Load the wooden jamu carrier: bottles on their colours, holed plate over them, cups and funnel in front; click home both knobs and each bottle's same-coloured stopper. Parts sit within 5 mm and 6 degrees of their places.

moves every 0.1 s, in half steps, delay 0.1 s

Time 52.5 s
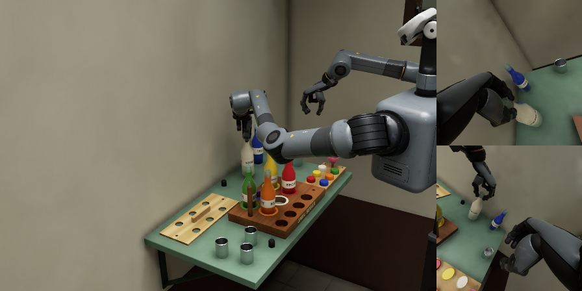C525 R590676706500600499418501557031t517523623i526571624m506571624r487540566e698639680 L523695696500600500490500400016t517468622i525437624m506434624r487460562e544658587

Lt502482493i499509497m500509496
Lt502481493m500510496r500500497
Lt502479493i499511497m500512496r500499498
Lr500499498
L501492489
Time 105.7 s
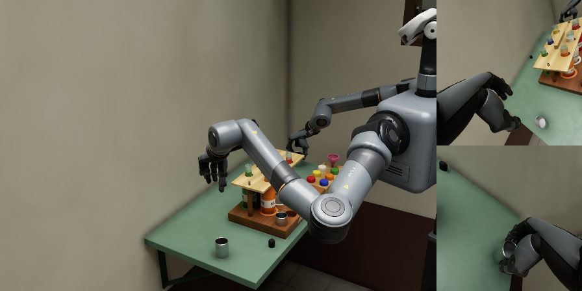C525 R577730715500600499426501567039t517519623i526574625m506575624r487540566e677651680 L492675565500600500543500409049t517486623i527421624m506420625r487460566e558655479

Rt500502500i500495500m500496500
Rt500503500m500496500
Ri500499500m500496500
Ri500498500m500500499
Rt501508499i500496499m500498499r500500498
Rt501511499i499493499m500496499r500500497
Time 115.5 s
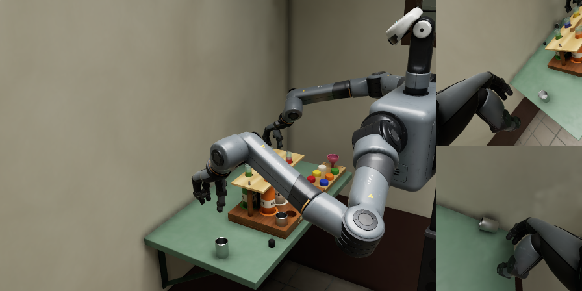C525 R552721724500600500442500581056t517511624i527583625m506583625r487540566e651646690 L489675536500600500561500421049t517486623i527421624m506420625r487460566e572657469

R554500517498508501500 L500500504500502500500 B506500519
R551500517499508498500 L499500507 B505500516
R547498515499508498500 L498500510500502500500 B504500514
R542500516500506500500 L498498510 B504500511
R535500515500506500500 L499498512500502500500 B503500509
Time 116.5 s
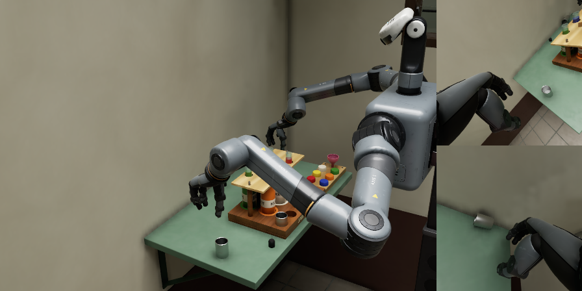C525 R557722727499600499444500583056t517511624i527583625m506583625r487540566e654642696 L488675530500600500565500424049t517486623i527421624m506420625r487460566e574656466

hold
hold
hold
R491500499t500499500
R482502499501504502500t500494500i501506500m500506500
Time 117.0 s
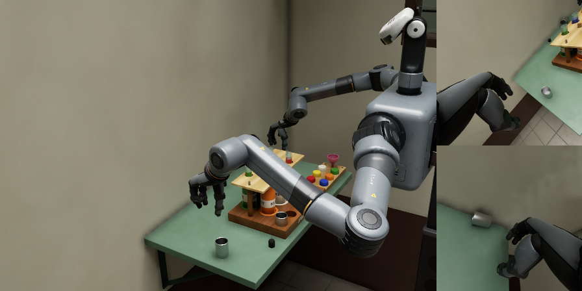C525 R558722727499600499445500583056t517511624i527583625m506583625r487540566e655642696 L488675531500600500565500424049t517486623i527421624m506420625r487460566e573656466

R478502499501512506500t500491500i501509500m500509500
R477502497501520508500
R477502497502528510500
R477502497504532514500
R478502499502532514500
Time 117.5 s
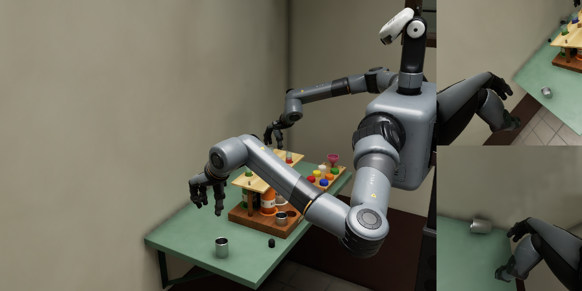C525 R552722727494600500457497590073t517502624i528592625m506592625r487540566e650644695 L488675532500600500565500424049t517486623i527421624m506420625r487460566e573656466

R480502498502532514500
R479502496504534514500
R479502496504534514500
R479502496502534514500
R481502497502534514500
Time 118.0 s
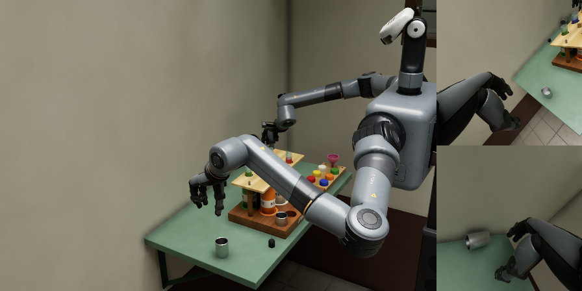C525 R545723726481598507490491599073t517502624i528592625m506592625r487540566e641649693 L488675531500600500565500424049t517486623i527421624m506420625r487460566e573656466

R481502497504534514500
R481502495504534514500
R480504493501532513500
R478504494501532513500
R476502495504534514500e452498479
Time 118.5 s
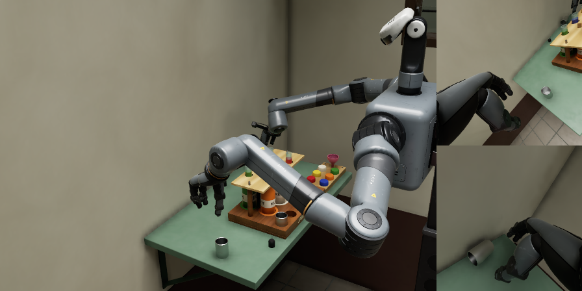C525 R540724726473595515520490598073t517502624i528592625m506592625r487540566e633652690 L488675531500600500565500424049t517486623i527421624m506420625r487460566e573656466

R476502495504532514500e445490478
R479502496503528512500e451490477
R481502495502524510500e453492477
R481502497501518506500e462496477
R481500497500510504500e468496481
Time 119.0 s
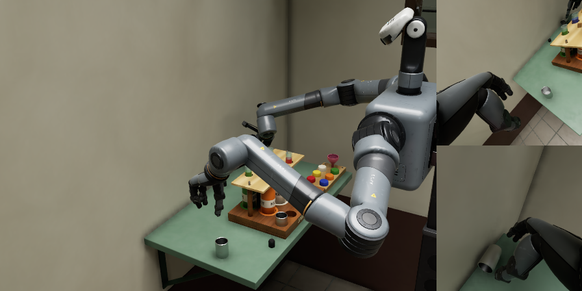C525 R533724725467591526548492587073t517502624i528592625m506592625r487540566e618650683 L488675531500600500565500424049t517486623i527421624m506420625r487460566e573656466

R488500498
R496500500500502500500
R500502500
hold
hold
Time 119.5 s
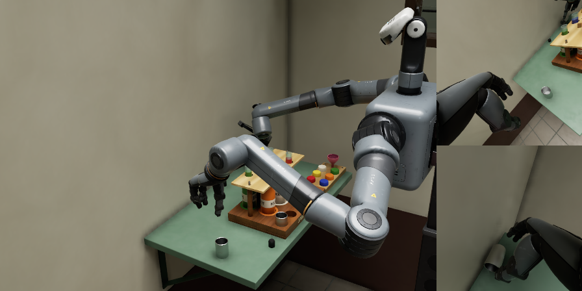C525 R531724725468591527552493585073t517502624i528592625m506592625r487540566e616650681 L488675531500600500565500424049t517486623i527421624m506420625r487460566e573656466

hold
R497506503t500501500i500499500m500499500
R494514507
R491524508
R489530511e475506476
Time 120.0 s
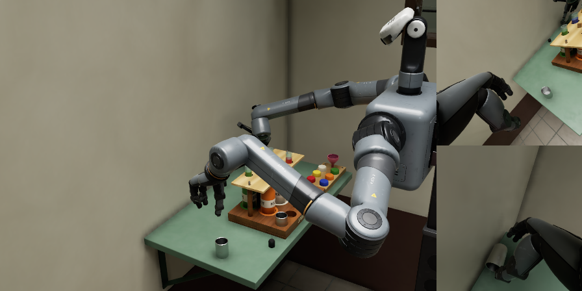C525 R530726726468591527552493585072t517502624i528591625m506591625r487540566e614651680 L488675531500600500565500424049t517486623i527421624m506420625r487460566e573656466

R489532509e473506472
R489526509
R492520506
R495514504
hold
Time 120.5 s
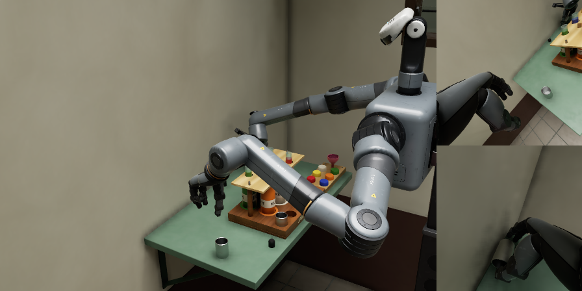C525 R528734728468591527552493585072t517503624i528591625m506591625r487540566e608654673 L487675531500600500565500424049t517486623i527421624m506420625r487460566e573656466

hold
R501500502
hold
R500500500
Rt500503500i500496500m500497500
Rt500509500i499491500m500492500
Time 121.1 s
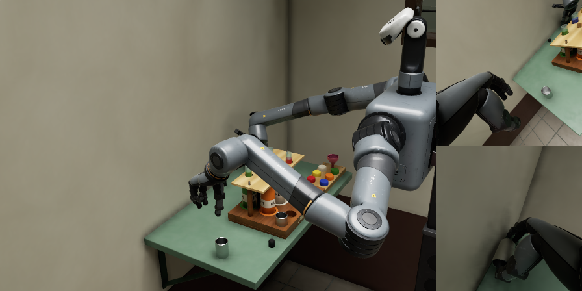C525 R528734728468591527552493585072t517503624i528591625m506591625r487540566e607654672 L488675531500600500565500424049t517486623i527421624m506420625r487460566e573656466

Rt500512500i499487500m500488500
Rt500512500i499488500m500488500
Rt500511500i499489500m500488500
Rt500499500i500500501m500495500
Rt500501500i500500499m500500499
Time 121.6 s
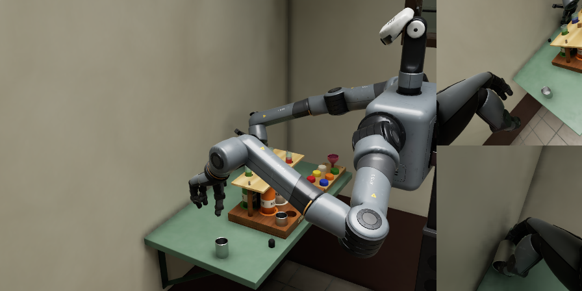C525 R527734728468591527552493585045t517516624i526576625m506577625r487540566e607654672 L488675531500600500565500424049t517486623i527421624m506420625r487460566e573656466

Rt501506499i500498499m500498498r500500498
Rt501513498i500495499m500496498r500500497
R503494497t501511499
R508486494t500511499i499492499m500492499r500500497
R512480493i499491499m500491499r500500497
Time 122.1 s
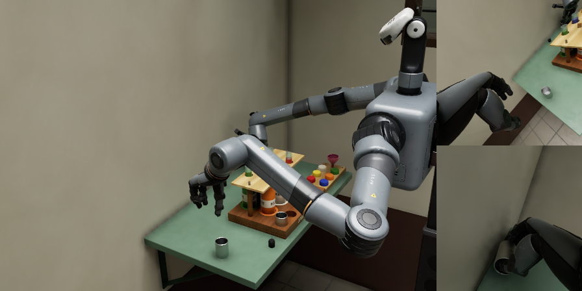C525 R528734728468591527552493585037t517522623i526575624m506575624r487540564e608654672 L487675531500600500565500424049t517486623i527421624m506420625r487460566e573656466

R514478492i499490499
R508484494t500506499r500500497
hold
R502498499r500501497
hold
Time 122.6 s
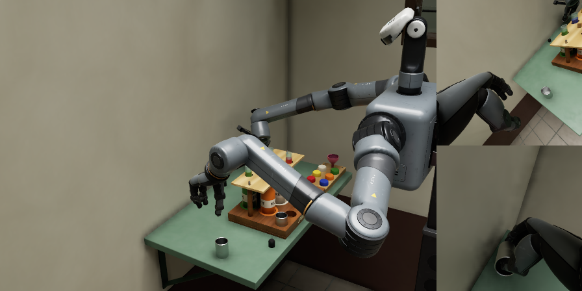C525 R530730726467591527552493585031t517524622i526572625m506572624r487540560e612651677 L488675531500600500565500424049t517486623i527421624m506420625r487460566e573656466

hold
Rt500501501i500496499m500496499r500501499
Rt500499501i500498499m500498499
Rt500496501m500499499r500501499
Rt500495501i500499499m500499499r500501500
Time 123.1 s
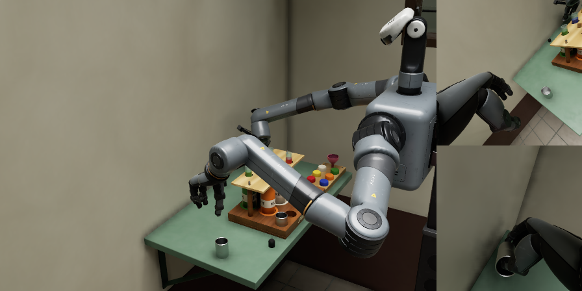C525 R530730726468591527552493585029t517526622i526571625m506571625r487542557e612651678 L488675531500600500565500424049t517486623i527421624m506420625r487460566e573656466

R502498499502496499500t500501500i500498500m500498500r500500501
R506498499502492495500t500499501i500502501m500502501r500498510
R514496503502488490500t500499501i500502501
R521494504503482486500r500499507
R526492504506476482500
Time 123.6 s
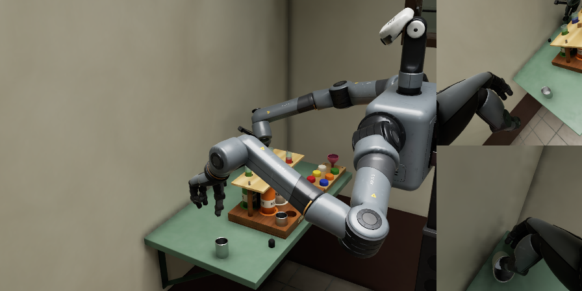C525 R532729726469591527547490588032t517522623i526571625m506571624r487540565e614650679 L488675531500600500565500424049t517486623i527421624m506420625r487460566e573656466

R528494505507472480500
R530496504508470477500
R530500504508470477500
R530504504506472478500
R528506505506472478500
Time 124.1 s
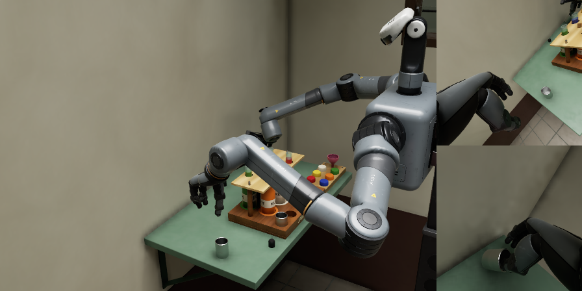C525 R540728727482595526517477596034t517521624i526572625m506572625r487540566e624645687 L488675531500600500565500424049t517486623i527421624m506420625r487460566e573656466

R526506504506474478500
R521508504506478482500
R516510502504482485500
R509512501502486490500
R502512499502492495500
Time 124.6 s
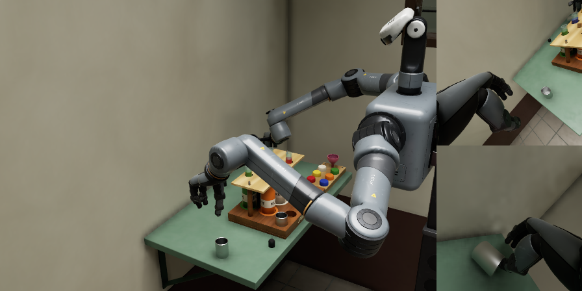C525 R546731728491596528494472596034t517521624i526572625m506572625r487540566e627643689 L488675531500600500565500424049t517486623i527421624m506420625r487460566e573656466

R503514501
R500514500
R500514500
hold
hold
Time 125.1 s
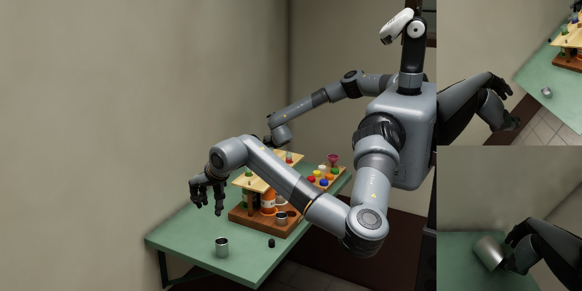C525 R547734728493596528490471595034t517521624i526572625m506572625r487540566e627644689 L488675531500600500565500424049t517486623i527421624m506420625r487460566e573656466

hold
Rt500495500i501505500m500505500
Rt500490500i501511500m500510500
Rt500485500i501516500m500515500
Rt500484500i501516500m500515500
Ri501510500
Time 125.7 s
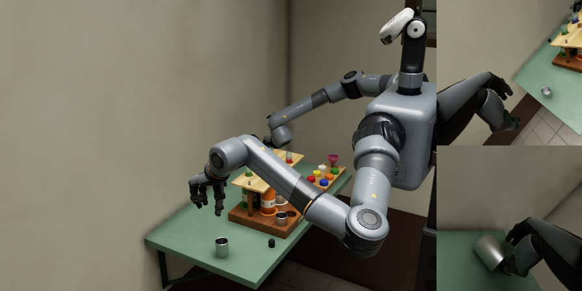C525 R547734728493596528490471595052t517513624i527582625m506581625r487540566e626645689 L488675531500600500565500424049t517486623i527421624m506420625r487460566e573656466

hold
Rm500502500
hold
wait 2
R504492498t500501500
R506486498498500501500t500504500i500498500m500498500
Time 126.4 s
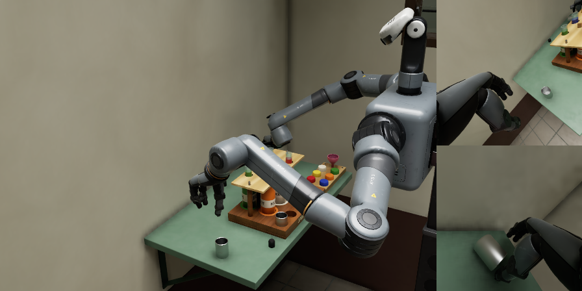C525 R547734728493596528490471595074t517501624i528591625m506592625r487540566e627645689 L488675531500600500565500424049t517486623i527421624m506420625r487460566e573656466

R508484499495504509500t500501500
R508484499492506517500t500501500i500499500
R511484500489510524500t500506500i500497500m500496500r500500499
R511482500488512529500t500501500i500499500m500499500r500500501
R507484497487512530500t500506500i500497500m500497500r500500499
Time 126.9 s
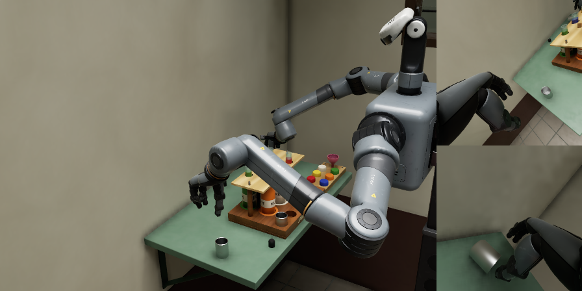C525 R549730728481595523499477597066t517506624i527589625m506589625r487540566e632642692 L488675531500600500565500424049t517486623i527421624m506420625r487460566e573656466

R502486490485512530500t500498500i500501500m500501500r500500501
R498494486487512530500
R494500485487512530500i500501500
R492504486487512530500
R493506488487512530500
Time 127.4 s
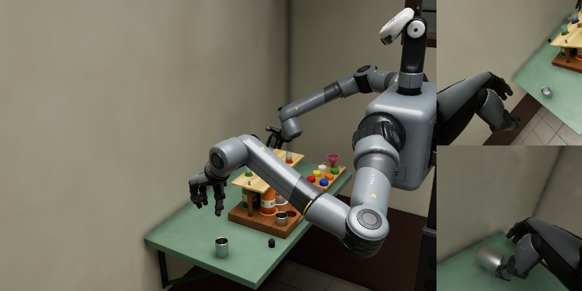C525 R548728725457589515515491598067t517505624i527589625m506589625r487540567e640641694 L488675531500600500565500424049t517486623i527421624m506420625r487460566e573656466

R494508487489510524500
R494506492491508519500
R496504495493506514500
R498502496496504511500
R499502498
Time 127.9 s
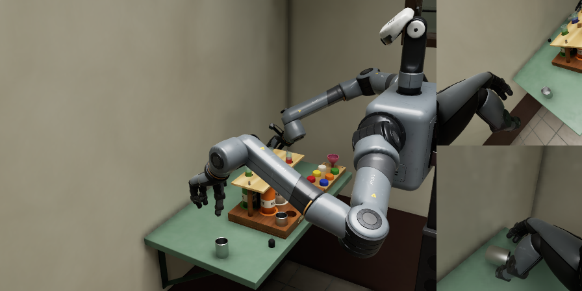C525 R546729722442581511523504597068t517505624i527589625m506589625r487540567e643644694 L488675531500600500565500424049t517486623i527421624m506420625r487460566e573656466

hold
hold
hold
R499498498
hold
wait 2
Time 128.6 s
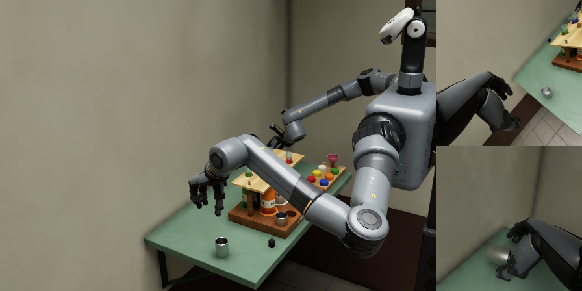C525 R545729722441580511524504597068t517505624i527589625m506589625r487540567e643645694 L488675531500600500565500424049t517486623i527421624m506420625r487460566e573656466

R496510502t500504500i500496500m500495500
R490520502
R486528502i500495500m500495500
R482530503t500503500i500495500m500496500
R485526504t500503500
R490518502t500499500i500500499m500499500
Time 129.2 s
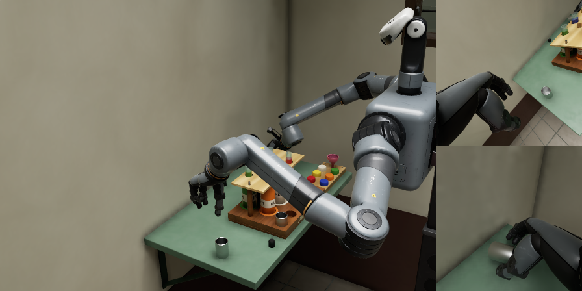C525 R542735722441580511524504597057t517509624i527583625m506583625r487540567e638649692 L488675531500600500565500424049t517486623i527421624m506420625r487460566e573656466

R496508500t500503500i500498500m500498500r500500499
Rt500501500i500499500m500499500r500500499
Rt500502500m500498500
Rt500501500i500501500m500501500r500500501
Rt500502500i500497500m500497500r500500501
Rt500507500i499492500m500492500
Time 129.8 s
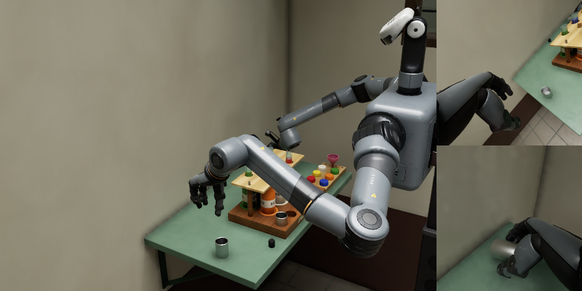C525 R541737722441580511524504597053t517511624i527581625m506581625r487540567e637650692 L488675531500600500565500424049t517486623i527421624m506420625r487460566e573656466

Rt500511500i499489500m500489500
Rt500511500i500495500m500495500
Rt500504500i500495500m500496500
Rt500501499i500498499m500498499r500500499
Rt501505498i500496499m500496498r500500497
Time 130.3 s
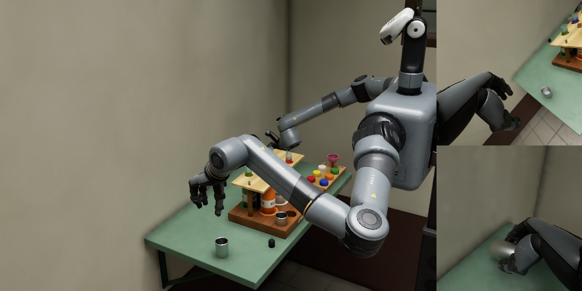C525 R541736722441580511524504597038t517518624i526573625m506573625r487540567e637650692 L488675531500600500565500424049t517486623i527421624m506420625r487460566e573656466

Rt501510498i500495499m500495498
Rm500497499r500500497
R500492500t501511498i500494499m500495499r500500497
R500486500t501510499r500500497
R501478502r500500497
